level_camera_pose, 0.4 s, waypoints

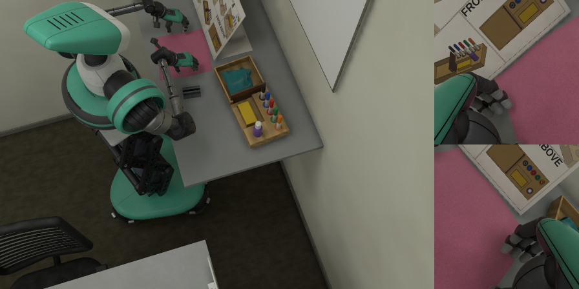R -215 1720 1141, 0 100 -1, 85 1 52, 46, tips 15 17 125, 21 77 126, 4 77 125, -13 78 122, -28 80 109. L -259 1721 1355, -1 100 -1, -98 -1 -20, 47, tips 15 -16 125, 21 -77 126, 4 -78 125, -13 -78 122, -28 -79 109. Base. Camera 1761, -4 92 40, 100 4 0
R446930535500600499585501552046t500500500i500500500m500500500r500500500l500500500 L435930589499600499402499480047t500500500i500500500m500500500r500500500l500500500 B500500500

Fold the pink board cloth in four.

R445937536500600499585501553046 L434937587499600499402499480046i500500499
